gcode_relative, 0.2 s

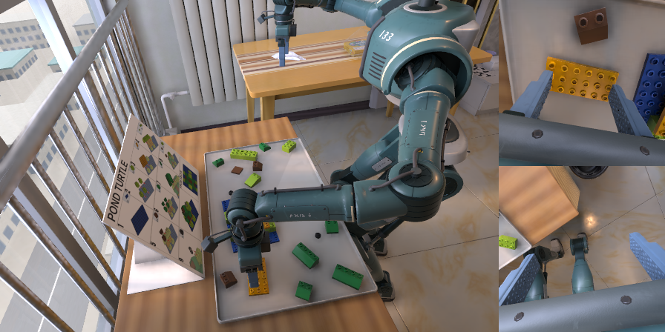R 420 -220 255, 0 0 -100, 0 -100 0, 110. L 411 553 45, 0 0 -100, 26 -96 0, 69. Base. Camera 286 943 700, 20 -74 -64, -98 -19 -8

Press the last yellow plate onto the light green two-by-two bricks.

G4 P0
